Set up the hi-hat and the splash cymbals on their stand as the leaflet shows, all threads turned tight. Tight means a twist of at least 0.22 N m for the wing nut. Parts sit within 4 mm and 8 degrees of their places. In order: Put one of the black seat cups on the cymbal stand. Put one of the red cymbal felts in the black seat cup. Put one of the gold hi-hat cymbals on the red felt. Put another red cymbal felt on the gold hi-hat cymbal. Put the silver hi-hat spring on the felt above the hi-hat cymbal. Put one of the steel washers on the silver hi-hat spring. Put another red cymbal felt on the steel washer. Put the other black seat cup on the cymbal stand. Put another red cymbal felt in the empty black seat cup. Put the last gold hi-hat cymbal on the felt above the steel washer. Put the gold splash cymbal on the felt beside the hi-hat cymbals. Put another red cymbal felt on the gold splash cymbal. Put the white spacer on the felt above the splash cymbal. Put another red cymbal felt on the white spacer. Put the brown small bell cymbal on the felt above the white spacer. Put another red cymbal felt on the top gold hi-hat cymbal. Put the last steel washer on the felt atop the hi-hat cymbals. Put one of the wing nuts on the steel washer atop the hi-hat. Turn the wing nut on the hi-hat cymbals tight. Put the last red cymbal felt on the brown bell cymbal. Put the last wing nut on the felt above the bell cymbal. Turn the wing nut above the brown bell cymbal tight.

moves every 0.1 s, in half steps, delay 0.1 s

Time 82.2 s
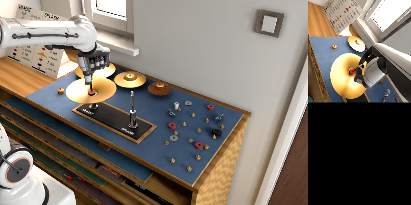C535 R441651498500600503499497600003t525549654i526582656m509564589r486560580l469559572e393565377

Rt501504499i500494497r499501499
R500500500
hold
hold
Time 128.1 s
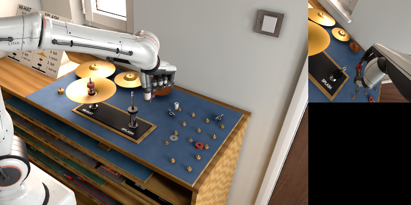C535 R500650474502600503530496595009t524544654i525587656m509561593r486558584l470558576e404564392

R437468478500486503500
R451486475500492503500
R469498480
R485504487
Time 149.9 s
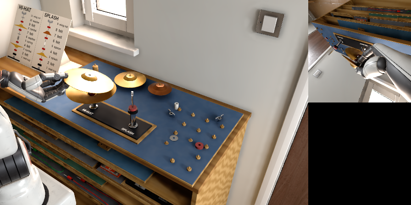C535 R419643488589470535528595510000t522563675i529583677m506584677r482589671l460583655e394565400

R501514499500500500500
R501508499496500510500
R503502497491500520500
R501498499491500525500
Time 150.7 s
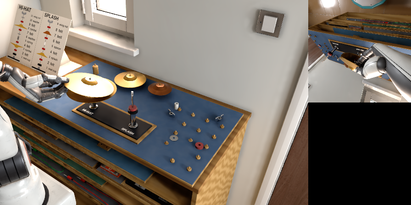C535 R419647488592491537509600502000t522564674i530582677m505583677r482589671l460583655e399564394

R501498499
hold
hold
hold
R501502499496500513500t501514495i500491497m501497499
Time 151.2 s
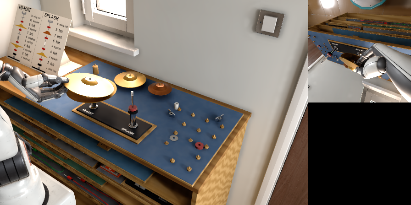C535 R419647488593492537508600502000t522564674i530582677m505583677r482589671l460583655e399564394

R503504500490500527500t500511496i500492498m501498499r500500501
R503502500485500534500t500508497i500493498r500501501
R503500500485500534500t499506498i499494498m500499500
R506500500488500534500t499505498r500499500
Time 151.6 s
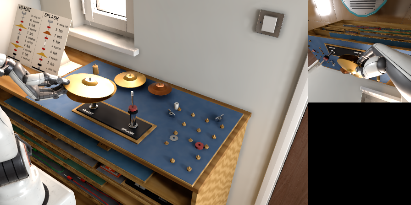C535 R419649488593509537492600495000t522565674i530583678m506584677r482589672l460583655e402564389

R506500500490500532500t499504499
R506500500488500531500
R504500501488500528500t500504499
R503500500493500518500l501499500
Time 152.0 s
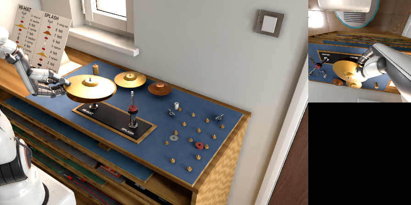C535 R419651488587535535468594486000t521564675i529583677m506584678r482588672l460583655e403564383

Ri500495499m500498499
hold
hold
R506496500496502513500t500502499i500497499m500499499
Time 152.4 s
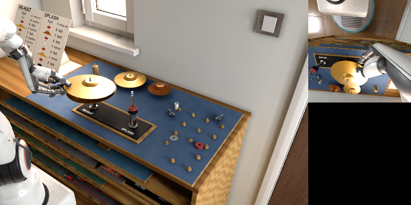C535 R419651489584543534461590483000t521564675i529583678m506584678r482588672l461582655e403564382

R507490501493502524500t499500500i500500499m501500500
R497494497494502520500t500499500i500501500m500501500r500501500l500501500
R486502491497502511500t500498500i500501499m500502500r500502500l500502500
R479504490497500506500t500498500i500502500m500503500r500503500l500504500
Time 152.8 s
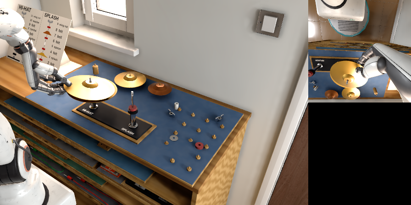C535 R419651488578554531450584480001t521562675i530585678m507585678r482588672l461582655e403564382

R476500490t500497500i500502500m500503500r500504500l500504500
R476498490t500486501i500508500m500507500r500508500l500509500
R478496488t500485501m499505500r500505500
R478494488t500487501i500504500m499502500r500502500
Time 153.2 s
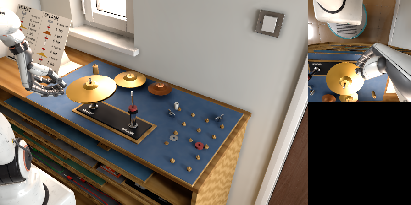C535 R414652486577556530448583479010t521558675i530588678m506589678r482593672l461588655e403564381

R482492493501502501500i500498500m500498500r500498500
R501484507503512503500t500497500i500496500m500497500r500496500
R522476520506526506500r500496500
R535474530508540509500r500496500
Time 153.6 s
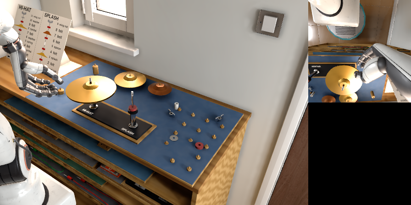C535 R410650486578556528447583482024t521545676i530590678m506590678r482594672l461593655e403564381

R539476534511552509500
R539480534511556509500
R542484534511556509500
R542488532513556507500
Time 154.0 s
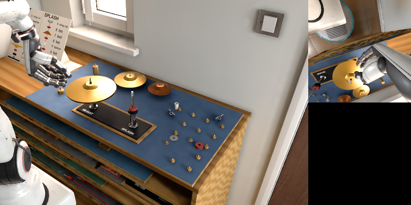C535 R418645491579561503439579509024t521544676i530589678m506589678r482590672l461593655e401564391

R542490532514556506500
R541492530511556506500
R541494527511554506500
R542496526511556506500
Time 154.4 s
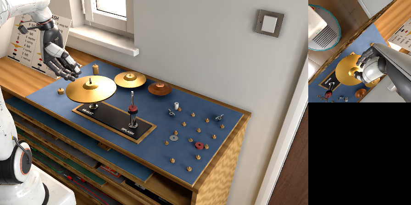C535 R426643497571566475446574541024t521544676i530589678m506589678r482590672l461593655e401565402

R542496523511556506500
R541498525513554504500
R539498523511554503500
R542500520510556504500
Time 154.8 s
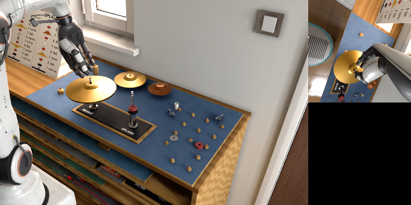C535 R434643502551572453466567566024t521544676i530589678m506589678r482590672l461593655e404566411

R541502519510554504500
R544502519510556504500
R542504517510556504500
R541504516510556504500
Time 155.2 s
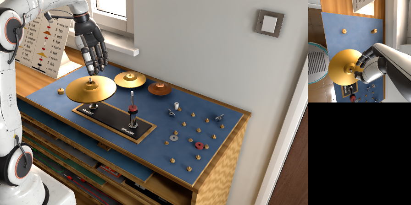C535 R442644507524577441496561579024t521544676i530589678m506589678r482590672l461593655e408569419

R539506515508556503500
R539506512508556503500
R539508512507556504500
R538508510507556504500
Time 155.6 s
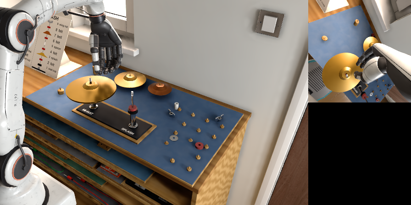C535 R449646510495581442529557577024t521544676i530589678m506589678r482590672l461593655e413571423

R538510510507556504500
R537510509507556501500
R537510509507556501500
R535510507507558504500
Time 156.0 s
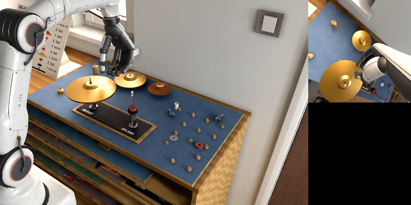C535 R456648514469583454557555561024t521544676i530589678m506589678r482590672l461593655e418573426

R535512507507556504500
R537516506506558503500
R534516506504558504500
R532516505504558504500
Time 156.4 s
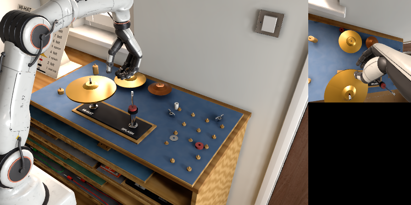C535 R463651518450583476576556533024t521544676i530589678m506589678r482590672l461593655e422574427

R532518505504558504500
R531520506504558504500
R531522506503558503500
R528522506503556503500
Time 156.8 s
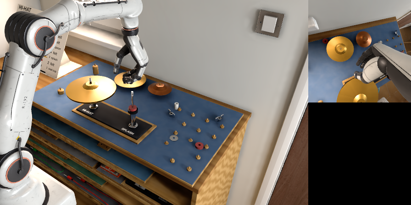C535 R470656521442581503581558499024t521544676i530589678m506589678r482590672l461593655e425575427

R530522505503556506500
R530524505503558506500
R528526506501558504500
R527530507501558504500
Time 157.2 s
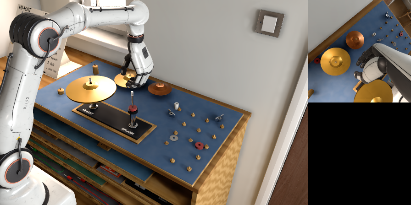C535 R477661524446578530571562466024t521544676i530589678m506589678r482590672l461593655e427576427

R528534506503558506500
R525534506503554506500
R524532505501548504500
R518528504500532503500
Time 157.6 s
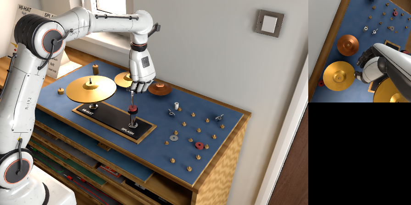C535 R483668527460576552547565441024t521544676i530589678m506589678r482590672l461593655e429577428

R516524504500516500500
R511514503500506500500
R504506499
hold
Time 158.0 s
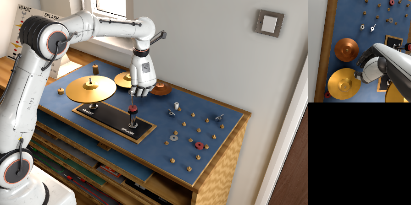C535 R487674529468575558536566434024t521544676i530589678m506589678r482590672l461593655e431579430

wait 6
R499498499
hold
hold
R499498499
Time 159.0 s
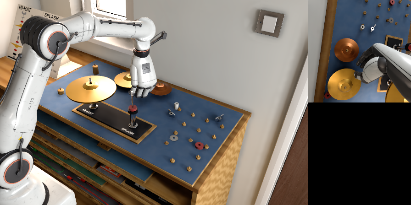C535 R487674529468575558536566434024t521544676i530589678m506589678r482590672l461593655e431579430

hold
R497500500
R493508513
R486518528
R478516538
R475506541503500500500
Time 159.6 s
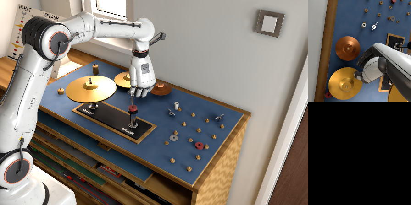C535 R486676532468575557536566434024t521544676i530589678m506589678r482590672l461593655e431581433

R481496529508500503500
R490490515517500509500
R499488501524500513500
R504486493528500514500
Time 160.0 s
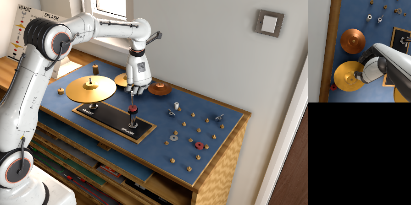C535 R482676539466571562534571438024t521544676i530589678m506589678r482590672l461593655e431582434

R506486486530500516500
R506488483531500517500
R509490483528500514500
R507492485522500512500
